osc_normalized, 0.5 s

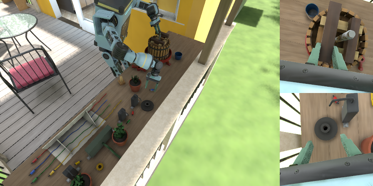R 466 -519 164, -10 -48 -87, -98 20 0, 70. L 394 120 306, 45 -16 -88, -34 -94 0, 29. Base. Camera 601 -1367 1168, -16 60 -78, 97 26 0

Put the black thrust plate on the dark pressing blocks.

[0.056, -0.264, -0.552, 0.001, 0.011, -0.210, -0.28, 0.000, 0.000, 0.000, 0.000, 0.000, 0.000, 1.00, 0.000, 0.000, 0.000]
